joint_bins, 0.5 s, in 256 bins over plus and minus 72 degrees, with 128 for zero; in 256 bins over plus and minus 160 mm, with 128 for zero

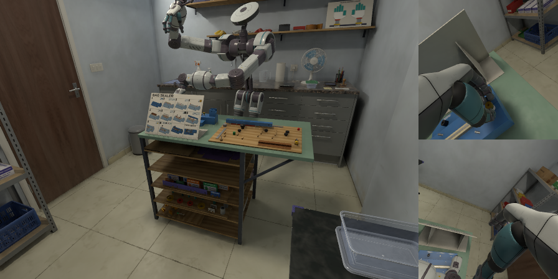R joints 114 47 -57 104 -104 107 -131, 649 -220 1495, 0 0 -100, 100 0 0, 119, tips 21 -14 152, 30 130 154, 6 130 155. L joints 78 1 -86 81 29 -90 92, 692 -238 915, -1 -1 -100, -97 -22 2, 20, tips 21 -38 153, 33 -78 155, 9 -78 154. Torso joints 543. Base. Camera 1834 1043 1395, -70 -58 -41, -63 78 -4

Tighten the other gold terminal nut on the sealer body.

128 128 128 128 128 128 128 255 128 128 128 128 128 128 128 128 128 133 113 124 103 144 104 175 42 128 128 128 128 128 128 128 128 128 128 128 128 128
